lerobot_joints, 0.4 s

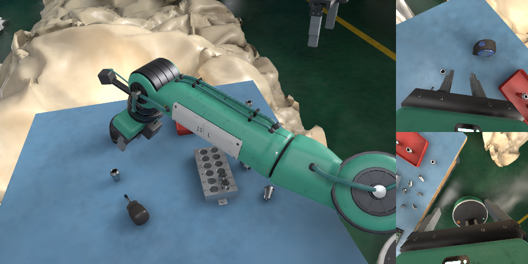R joints 82 8 -64 83 78 -114 71, 603 28 219, 0 0 -100, 0 -100 0, 110. L joints 64 34 -37 51 48 -70 2, 863 467 89, 54 0 -84, 0 -100 0, 40. Torso joints 574. Camera 388 816 545, 49 -61 -62, -82 -57 -7
{"right_j1.pos": 81.8, "right_j2.pos": 8.1, "right_j3.pos": -63.7, "right_j4.pos": 83.2, "right_j5.pos": 77.9, "right_j6.pos": -113.6, "right_j7.pos": 70.6, "right_grip.pos": 100, "left_j1.pos": 64.3, "left_j2.pos": 34.1, "left_j3.pos": -37.4, "left_j4.pos": 51.0, "left_j5.pos": 47.9, "left_j6.pos": -69.5, "left_j7.pos": 2.1, "left_grip.pos": 36, "t1.pos": 574.0}

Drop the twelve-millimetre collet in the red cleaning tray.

{"right_j1.pos": 81.8, "right_j2.pos": 8.2, "right_j3.pos": -63.7, "right_j4.pos": 83.2, "right_j5.pos": 77.9, "right_j6.pos": -113.6, "right_j7.pos": 70.6, "right_grip.pos": 100, "left_j1.pos": 66.3, "left_j2.pos": 34.8, "left_j3.pos": -35.7, "left_j4.pos": 43.4, "left_j5.pos": 49.6, "left_j6.pos": -65.7, "left_j7.pos": -6.0, "left_grip.pos": 36, "t1.pos": 573.9}
